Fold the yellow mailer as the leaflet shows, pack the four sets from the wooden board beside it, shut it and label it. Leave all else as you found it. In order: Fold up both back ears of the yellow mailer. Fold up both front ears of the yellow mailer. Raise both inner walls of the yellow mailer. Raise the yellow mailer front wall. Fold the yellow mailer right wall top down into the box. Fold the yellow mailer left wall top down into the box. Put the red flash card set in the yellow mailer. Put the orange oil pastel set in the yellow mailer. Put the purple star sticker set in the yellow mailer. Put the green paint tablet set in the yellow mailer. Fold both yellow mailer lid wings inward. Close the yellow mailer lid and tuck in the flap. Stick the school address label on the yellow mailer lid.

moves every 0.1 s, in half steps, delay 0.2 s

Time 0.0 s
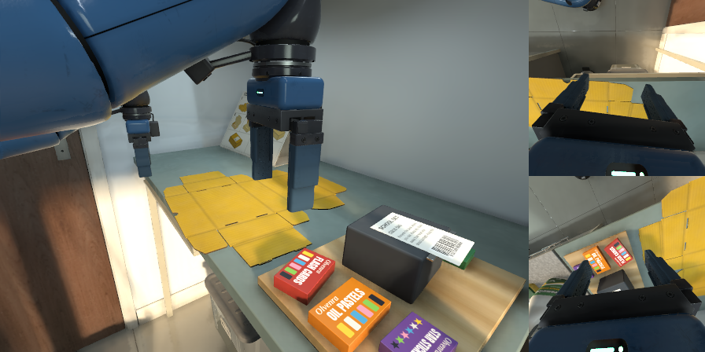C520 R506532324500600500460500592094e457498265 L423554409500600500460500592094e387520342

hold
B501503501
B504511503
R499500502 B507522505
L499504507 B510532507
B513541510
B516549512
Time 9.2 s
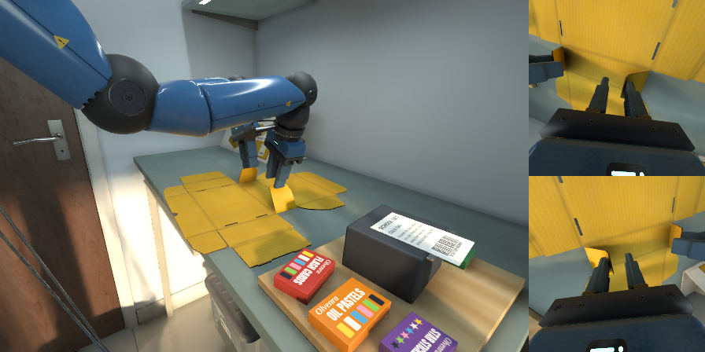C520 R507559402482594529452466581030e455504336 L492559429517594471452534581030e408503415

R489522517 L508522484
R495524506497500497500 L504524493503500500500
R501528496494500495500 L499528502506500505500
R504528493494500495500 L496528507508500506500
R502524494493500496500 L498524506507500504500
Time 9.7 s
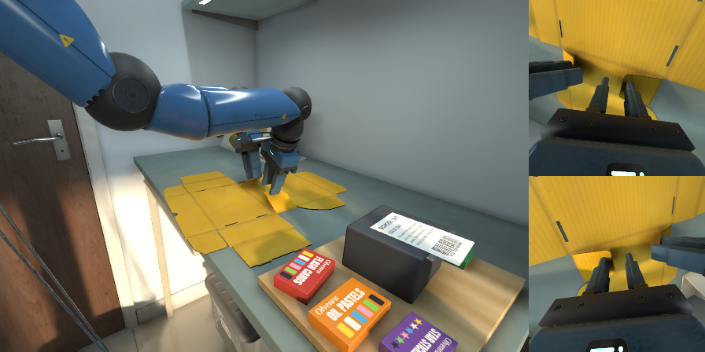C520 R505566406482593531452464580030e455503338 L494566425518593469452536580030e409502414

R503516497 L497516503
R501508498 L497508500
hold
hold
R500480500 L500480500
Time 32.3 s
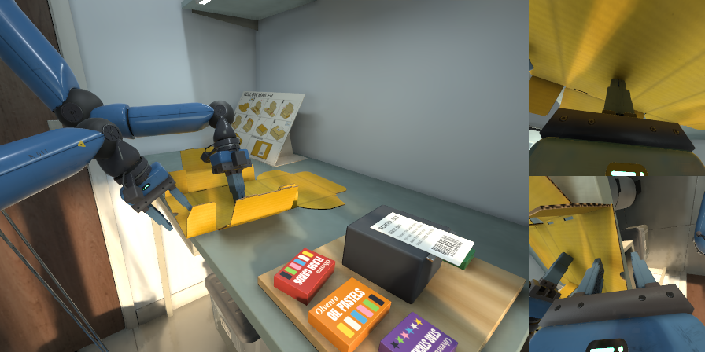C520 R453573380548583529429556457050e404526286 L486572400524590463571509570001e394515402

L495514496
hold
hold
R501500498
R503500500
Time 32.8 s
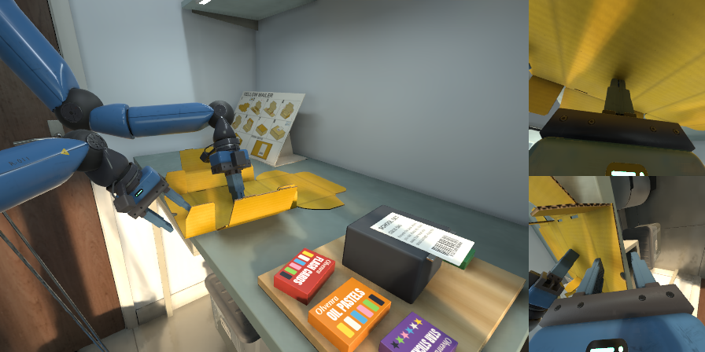C520 R453573380555576533434565461050e404525283 L485572399523590463571510570001e394515402

R508500506 L496516499
R512500510 L496518499
R515500510 L496520499
R515500510 L496522499
R512496510
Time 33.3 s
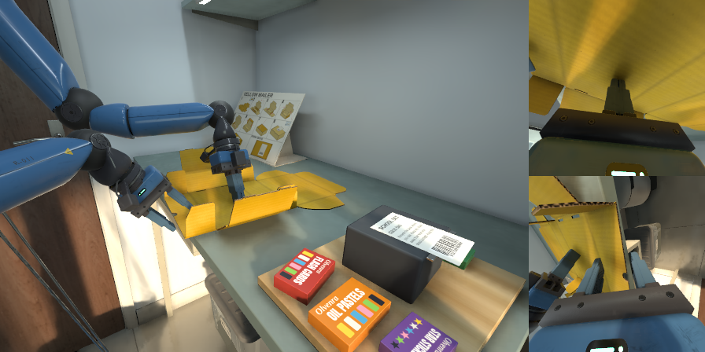C520 R454573381555577533434564461050e404525284 L485572399523590463571510569000e394515402

R508492506
R507488504
R507484504
R509482505497500503500
R511480506496500507500
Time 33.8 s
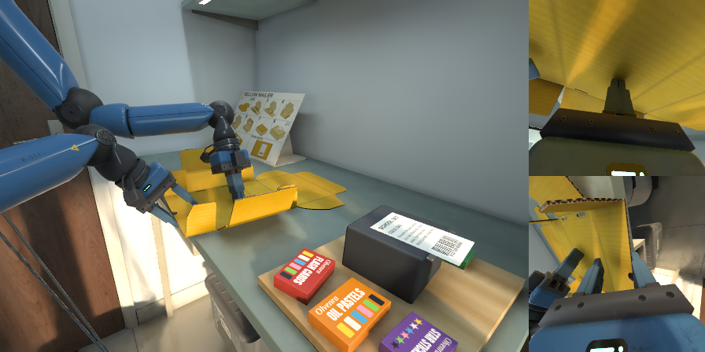C520 R456571382555577533434564461050e404525286 L485572399523590463571510569000e395515402

R512478507495500509500
R515478510494500511500
R518476510494500511500
R520476511495500509500
R520484511495500506500
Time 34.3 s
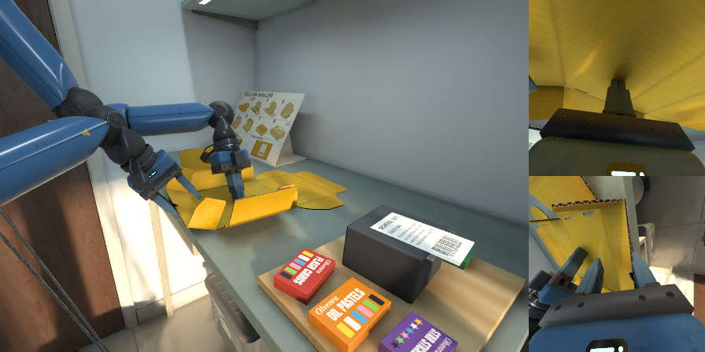C520 R458566383548583529429556458051e404526290 L485572399524590463571510569000e395515402

R518490510496500505500
R521494512
R526496516
R529500518497500503500
R524508515496500507479
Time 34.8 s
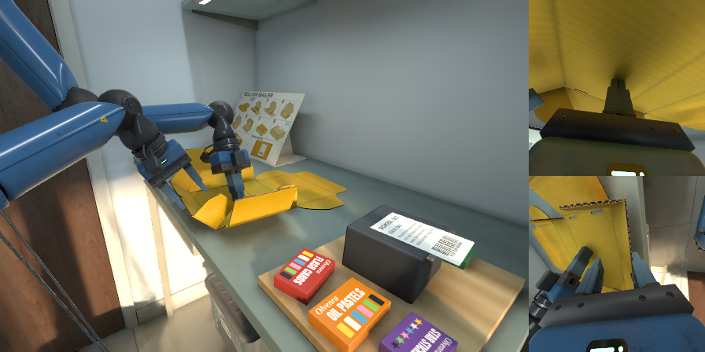C520 R461562385544586526426551456051e406526297 L485572399524590463571510569000e395515402

R505518504498500506500
R483528489499500502460
R486524491500500500460 L496518499
R500514500500500500472 L496516499
L496514499
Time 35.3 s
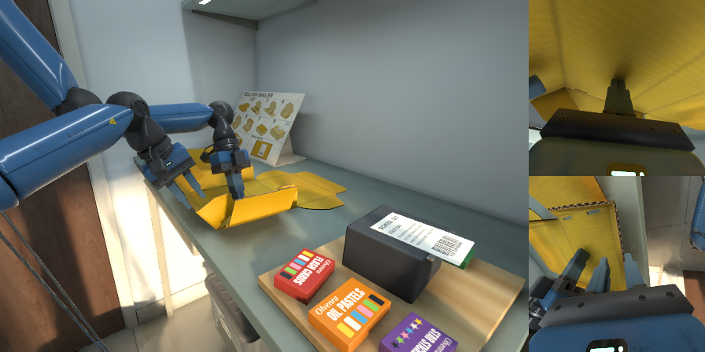C520 R460565385540588524424547455021e407526299 L485572399524590463571510570000e395515402

hold
hold
hold
R503508503 L506494505
R500506503 L513470513500502503511
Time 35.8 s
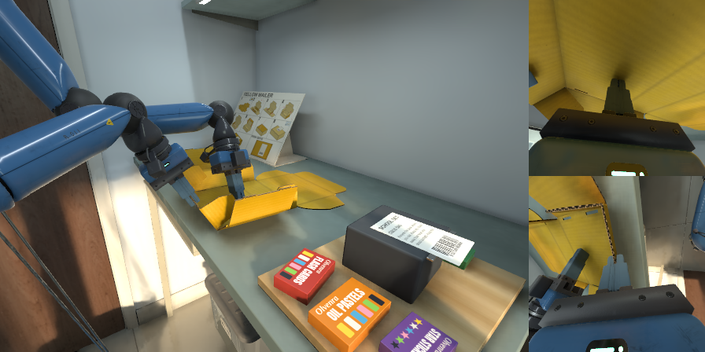C520 R461565385541588525424548455003e407527298 L485572399524590463571510570001e394515402

R500504503496500505500 L522440526504504501500
R502504501494500511500 L520426535508506499535
R503502503490500515500 L507436539515508497500
R505502504488500518500 L496452543523512498540
R507502504485500524500 L489462545524514499540
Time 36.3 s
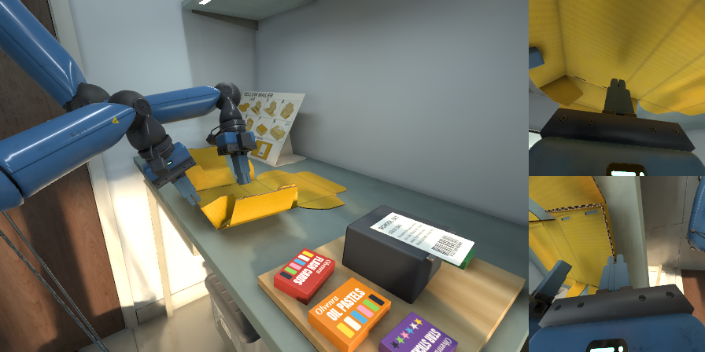C520 R461565385537590523423544454003e407527299 L489559405522592467574507567008e399512404

R509502505482500529500 L491466549524514499540
R509504505480500530500 L492476566527512502528
R509504505482500529500 L495486584529512506518
R507506504483500527500 L498498600531510510500
R507506504485500524500 L502512605532508511500
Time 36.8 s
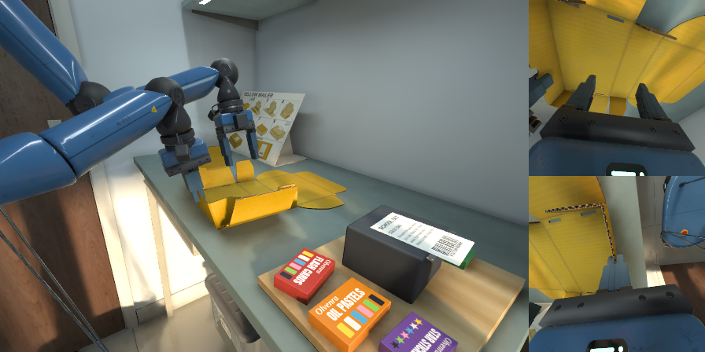C520 R463564387516598510416518450003e415525312 L486550421519597487581491558077e400511406

R504506501490500515500 L501544581525506508500
L498570547515502504500
L498570519507500504500
R497508497499500502500 L497556503
L500532497
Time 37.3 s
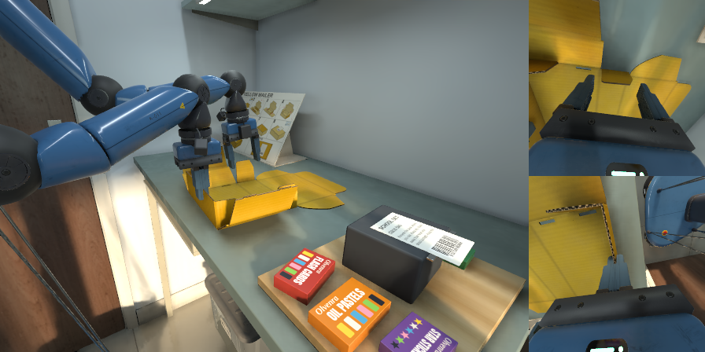C520 R465563388502600502414503449003e421523321 L486560441512599506585487551077e404508410

hold
hold
hold
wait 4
L494502498
L487500494
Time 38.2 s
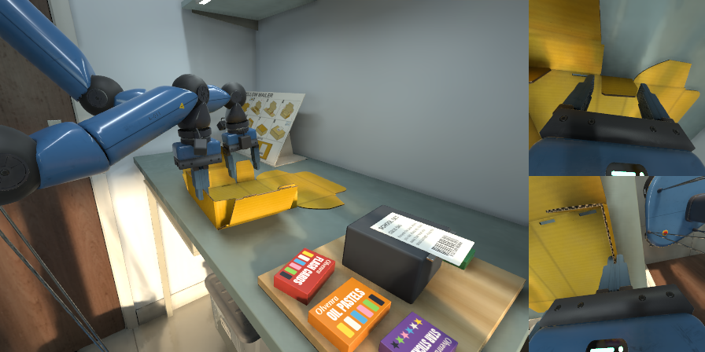C520 R465563388503600502414503449003e421523321 L486566441512599507585486551077e403508410

R498508499497502503500 L482492493
L482486493499502502497
R501508498499504502500 L482484490
R503508500 L480484489
R503508500500506500500 L477484487497498503494
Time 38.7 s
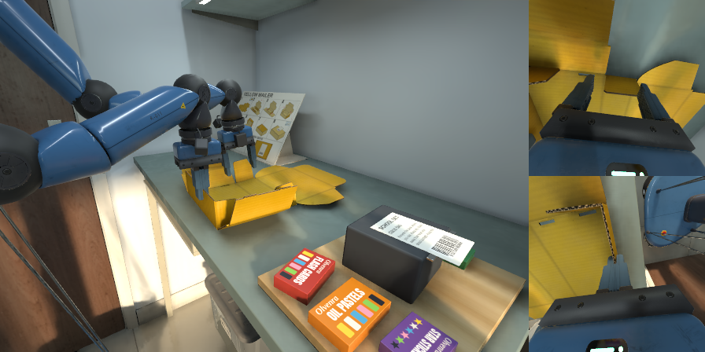C520 R465563388502600501414502449003e422523321 L482563439512599507586486550077e400510409

L474484484498498506486
R504508501 L471488482496500507500
L465498479
L459502477494500511500
L458506476491500514500
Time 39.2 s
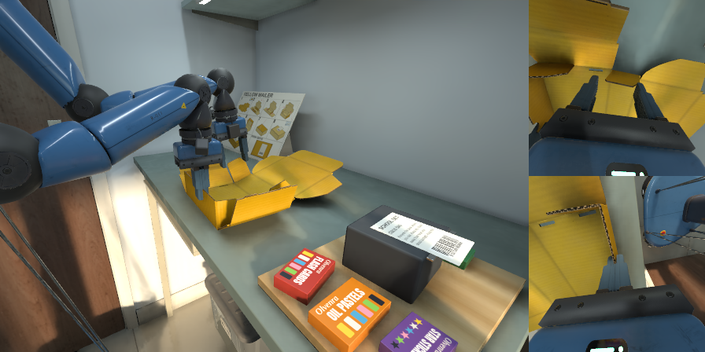C520 R465563388501600501414502448003e422522322 L477557437512599507585486550064e397513407

L458512476489500517500
L461516478489500520500
L465520479487500523500
L468522482485500524500
L473524486488500521500
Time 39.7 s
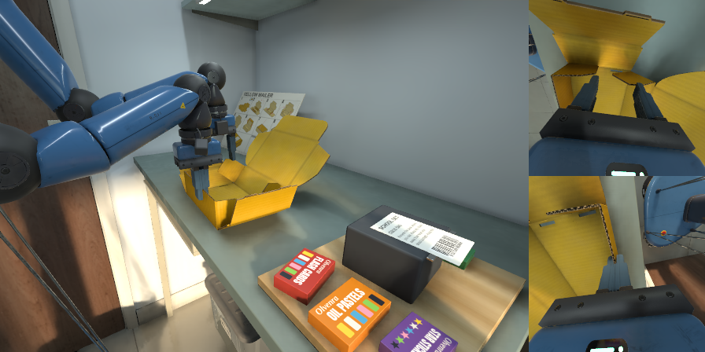C520 R465563388501600502414502448003e422522322 L468554431504600503586495551062e393515405

L478526489489500517500
R503508503 L481528492
L485530493
R502508501499504502500 L490534497496498505500
L496536499499498502500
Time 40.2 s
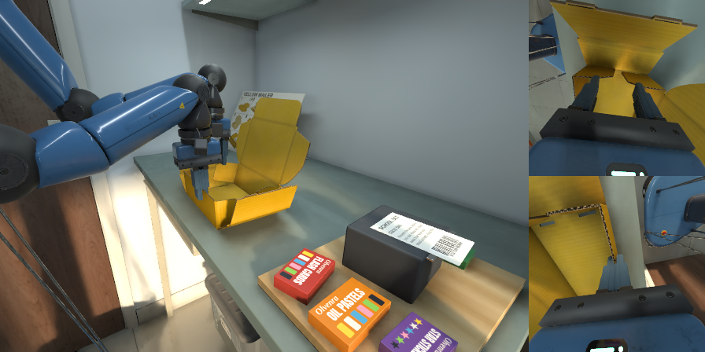C520 R464563387502600502414503449003e422523322 L462556427494600497586507550060e393515405

R501508498499502502500 L499534502500500500500
R500508497497498503500 L503528503500500500500
L503528503
hold
hold
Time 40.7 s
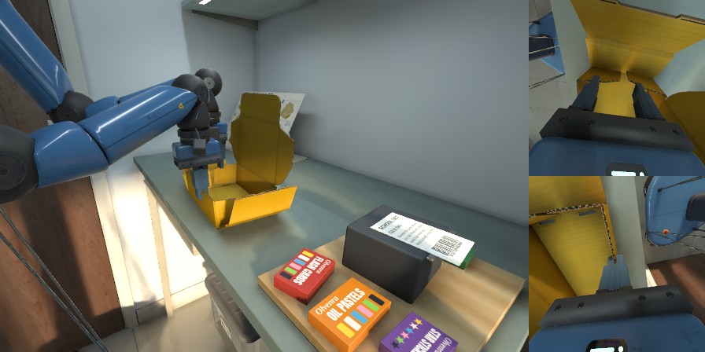C520 R464563388503600502414504450003e421523321 L461558427495600498586505551060e390517404

R500506500497500503517
R500502500497500503527 L503528503497500500500
R500498500
R500488500499500502534
R501470498504506495500
R501456496508516491518
R502458488512524489500
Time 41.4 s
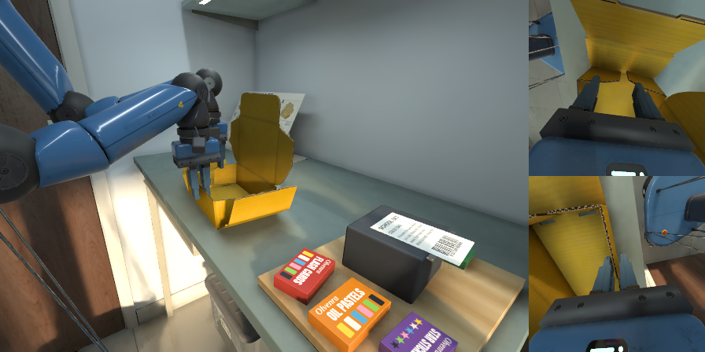C520 R464562388503600502414503450022e422523322 L461558427495600498586505551059e390517404

R502468481515530489500
R503482471513532490500
R504490467514532493500
R504496467514534493500
R504498467514534493503
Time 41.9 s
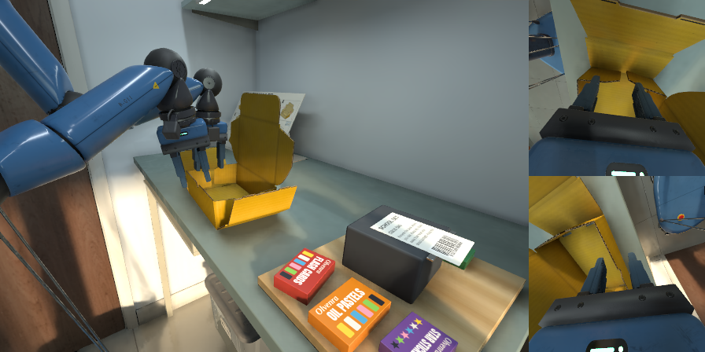C520 R463552382515598511406517472040e416525314 L461558427495600498586505551059e390517404

R504498464515534494500
R504498464516534493500
R506498464516532493500
R508498462515532494500
R510500462515532497500
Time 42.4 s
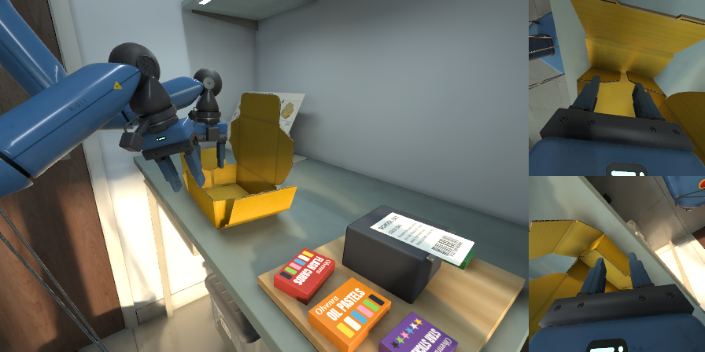C520 R463550372526595519403525506043e408527300 L461558427495600498586505551059e390517404

R516504461517532498500
R526506459520532501500
R534510458522530505500
R540512458525528508500
R543512457526526509500
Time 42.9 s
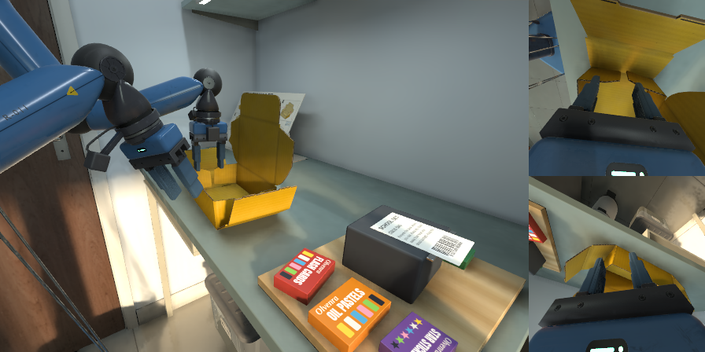C520 R465550360535590525411524539043e398525288 L461558427495600498586505551059e390517404

R543512457525526510500
R543514457524526509500
R544514456524526509500
R546514457524526509500
R556514466525526508500
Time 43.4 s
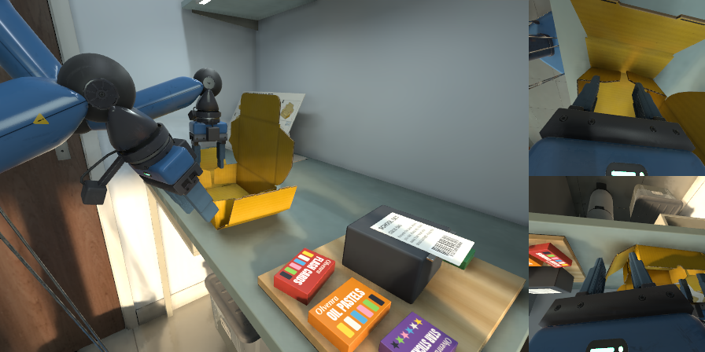C520 R476552347536585538423504564043e388524288 L461558427495600498586505551059e390517404

R570518477523524506500
R586520506516516503500
R597520536508506499500
R599518556
R594514562500500497500
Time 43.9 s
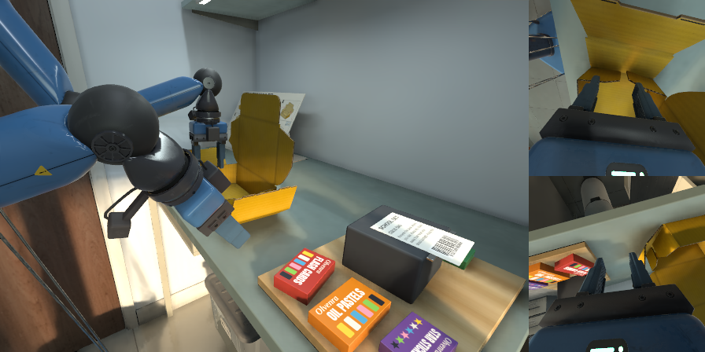C520 R492556340540578548439484578043e392525296 L461558427496600498586505551059e390517404

R580510558
R560506547
R533502529
hold
hold
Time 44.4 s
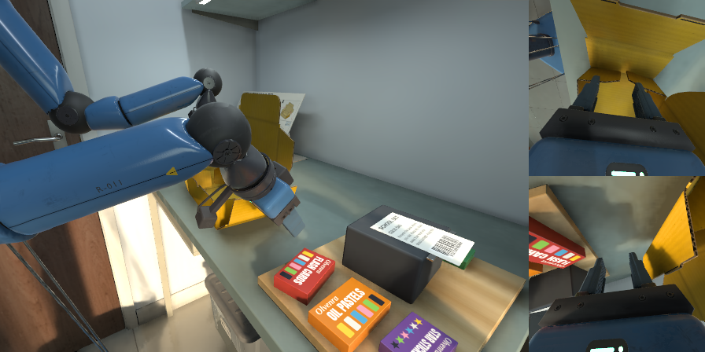C520 R514559353542577549439484578043e415526301 L461558427495600498586505551059e390517404

R503504503
hold
hold
R506506505
R509508505
hold
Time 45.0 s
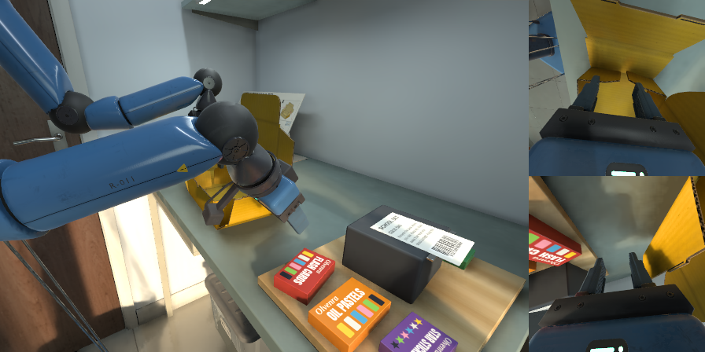C520 R515559354542577549439484578043e416526302 L461558427495600498586505551059e390517404

hold
hold
R500502510
R496500517
R491490526
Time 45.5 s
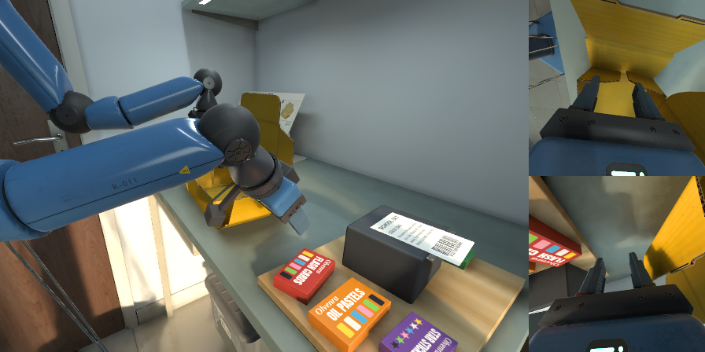C520 R515560355542577549439484578043e416526302 L461558427495600498586505551059e390517404

R488480534
R485474537
R484472539
R483474543
R480480546
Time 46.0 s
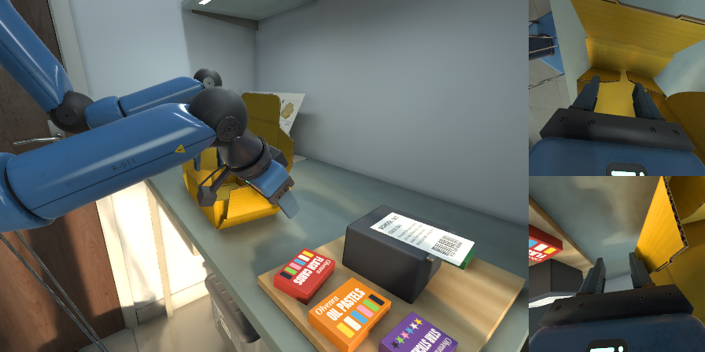C520 R511554362542577548439484578043e415526302 L461558427495600498586505551059e390517404

R479484550
R477490553
R477496553
R477504551
R479510548
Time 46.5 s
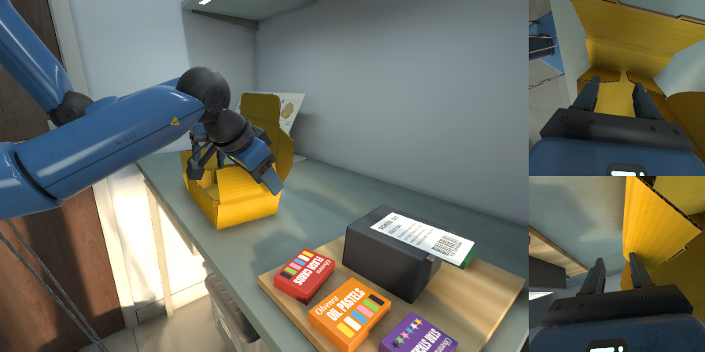C520 R503549374542577548439484578043e415526304 L461558427495600498586505551059e390517404

R483518543
R485528534497502500500
R490536525496504499500
R494542516493506496500
R498544509491508495500
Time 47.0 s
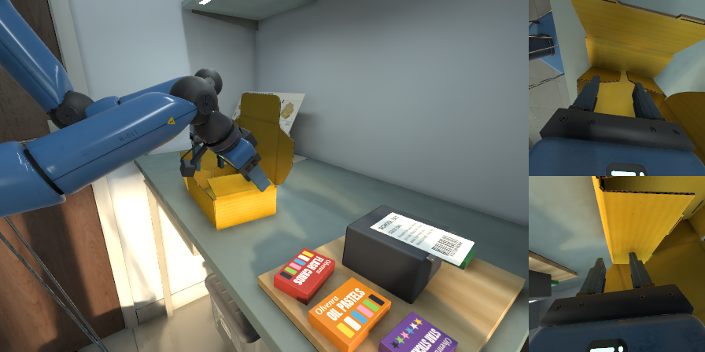C520 R498552384543577547440486579043e415526306 L461558427495600498586505551059e390517404

R502544504490508497500
R504540498490508497500
R504534498491508495500
R504532498493506496494
R504528501493504496500
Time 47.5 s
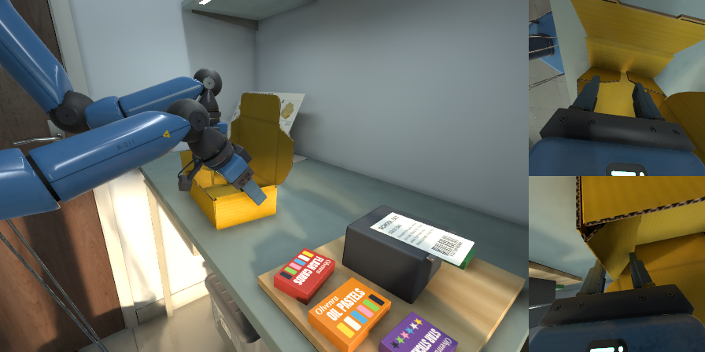C520 R496562385550578538446494584043e414526306 L461558427496600498586505551059e390517404

R505522504493506496484
R507518501
R510516498497500500475
R509512495499500502500
R508514496499500502490
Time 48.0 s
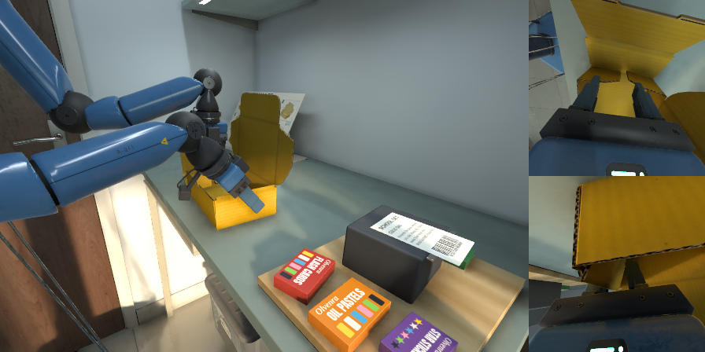C520 R497567384554578532449500586026e413526306 L461558427496600498586505551059e390517404

R508514496
R510514498
R508512499497502500493
R508512499
hold
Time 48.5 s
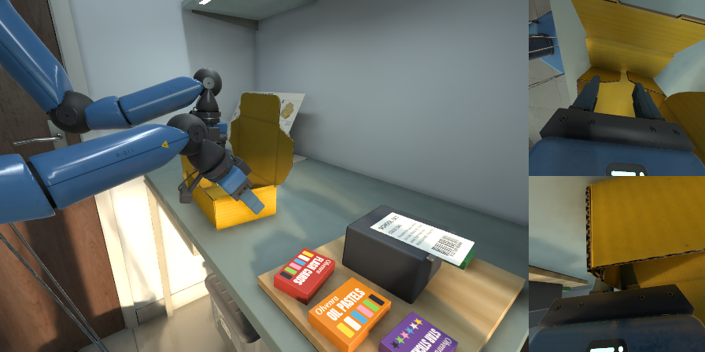C520 R497568383553578533449499586016e413526306 L461558427496600498586505551059e390517404

R507512501497500500500
hold
hold
hold
R507518501497500500504
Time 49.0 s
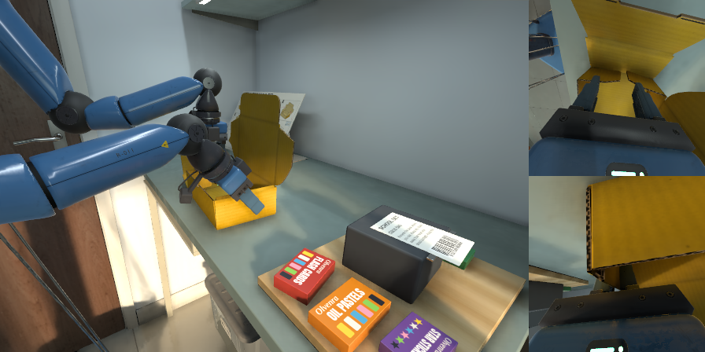C520 R497568383554578532449499586015e413526306 L461558427496600498586505551059e390517404

R506526502
R506536502
R506542502
R504544501
R506550502
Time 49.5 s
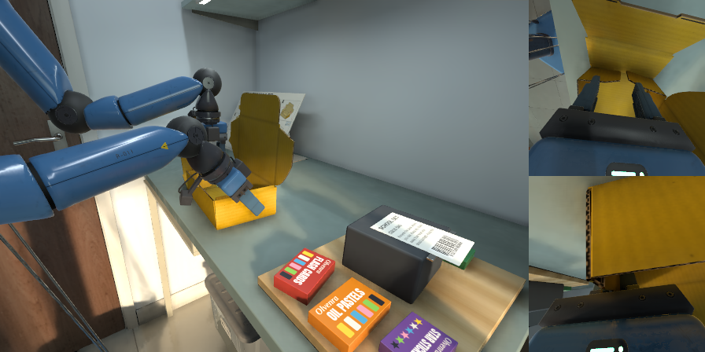C520 R498569383554578531450500587014e413526306 L461558427496600498586504551059e390517404

R506554502
R506554502
hold
hold
hold
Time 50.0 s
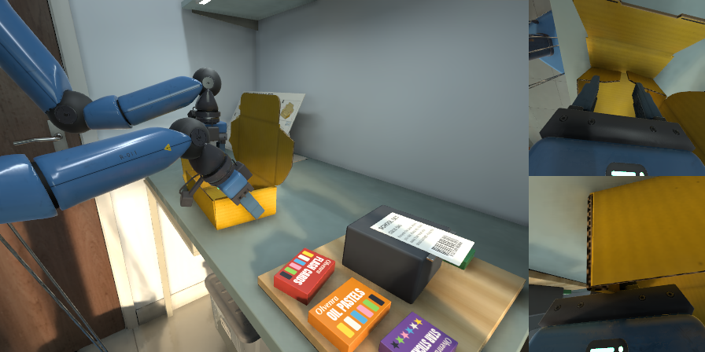C520 R497570383552580530450500586014e414526307 L461558427496600498586504551060e390517404

hold
R507548504
hold
R507544504 L503522503
R507538504 L503510503
R507532504 L502496501498500499500
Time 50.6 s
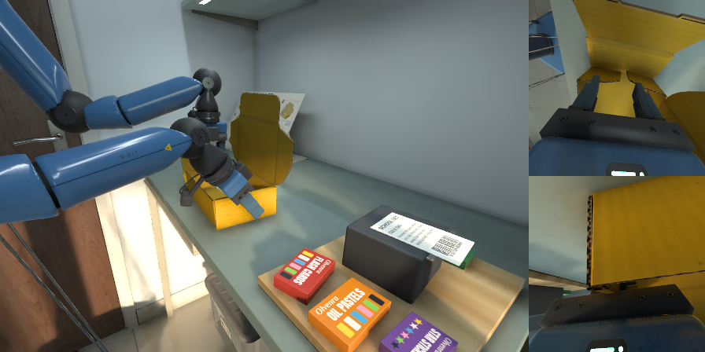C520 R497570383552580530450500586013e414526307 L461558426496600498586504551060e390517404

R507528504 L500482500504500493494
R507526504 L494470498509492486500
L488466493510478482489
L484468492507470479500
L479476493505470481491
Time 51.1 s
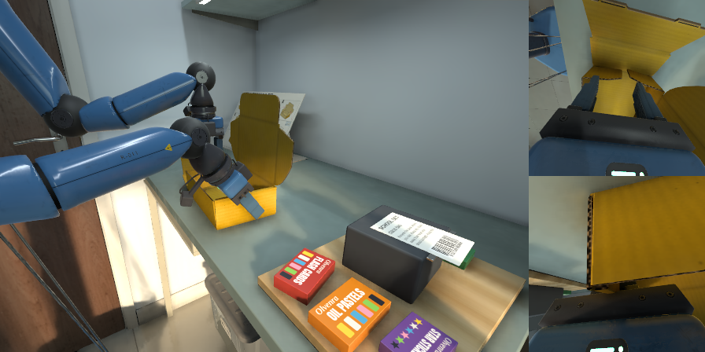C520 R497570383552580530449500586013e414526306 L459554426502600501585498553062e386519402

L475486492503470484500
L471492492501468483500
L467496493500468482500
L464500494498468483500
L464502494497468485500
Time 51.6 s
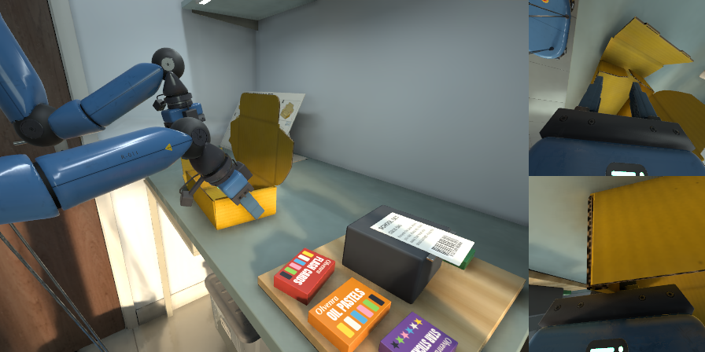C520 R497570383552580530449500586013e414526307 L451547423519598509564481574049e372524397

L464502494498468483497
L463502495498468483500
L463504495497468482500
R507526504504500495500 L464504499496468483500
L468506505494468485500
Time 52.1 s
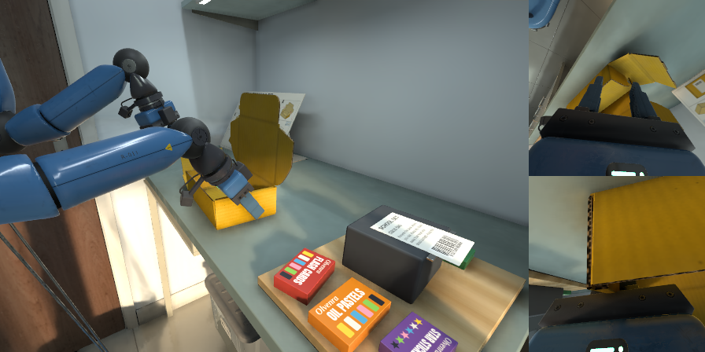C520 R497570383552580530449500586013e414526307 L440546420531594516534473590046e353527392

L471510513491470482500
L475514524487472481500
L482516534483472483500
L486520543480474484500
L489522548480476484500
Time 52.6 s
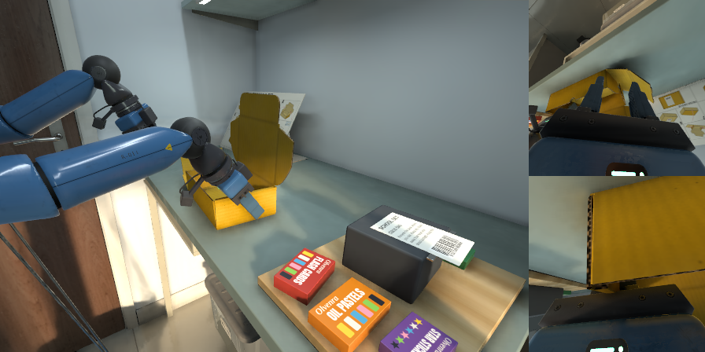C520 R497570383552580530449500586013e414526307 L430547422542589520502477597046e336525386

L491522549480476484500
L491520549480476484500
L489520551477476484500
L500522557478476482500
L515526564481476482500
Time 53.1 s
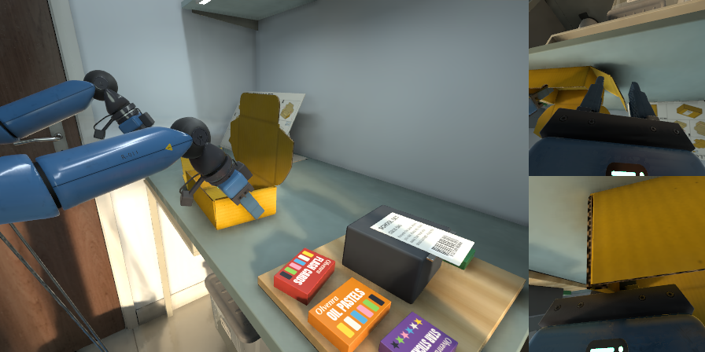C520 R497570383551580530449500586013e414526307 L425552434552584514477498597046e335524378

L545526565487482487500
L574522564495492493500
L593518561500498497500
R507526504 L598516554501500498500
L589510542501500498500
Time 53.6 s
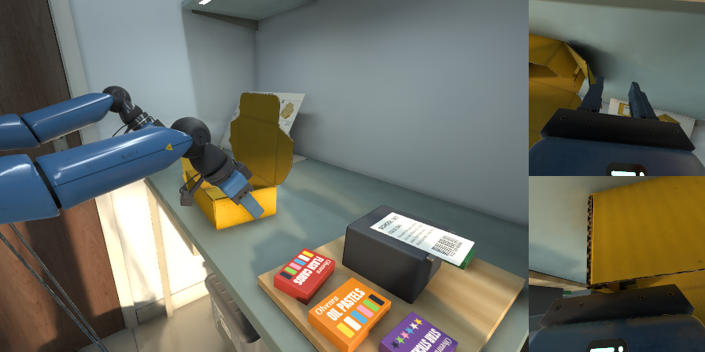C520 R497570383551580530449500586013e414526307 L432557450562578512462517591046e345526384

L574506532
L549504519
hold
hold
hold
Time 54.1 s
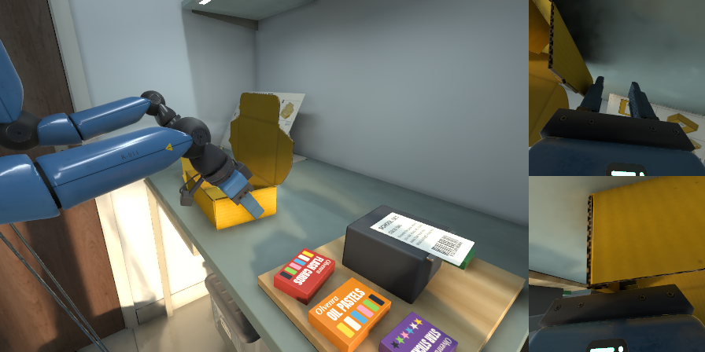C520 R497570383551580530449500586013e414526306 L452559460563577512462517591046e359526399

hold
L507506504
L509508505
L509506505
hold
